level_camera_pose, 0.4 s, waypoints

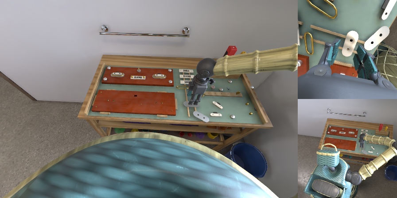R 257 627 438, 0 100 -1, -5 -1 -100, 50. Base. Camera 699, 0 82 57, 100 0 0
R564657359500600499495499400050 B500500500

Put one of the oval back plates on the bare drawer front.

R565666357500600500494500400050
